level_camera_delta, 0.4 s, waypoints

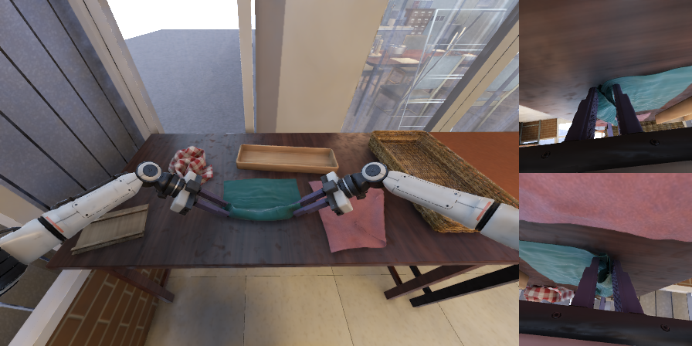R 130 514 341, -75 66 1, -1 0 -100, 21. L -118 513 341, 75 66 -1, 1 0 100, 25. Base. Head 0 45. Camera 532, 0 70 71, 100 0 0

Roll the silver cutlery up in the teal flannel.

R501501511500500500489 L499503512499499500494 B500500500
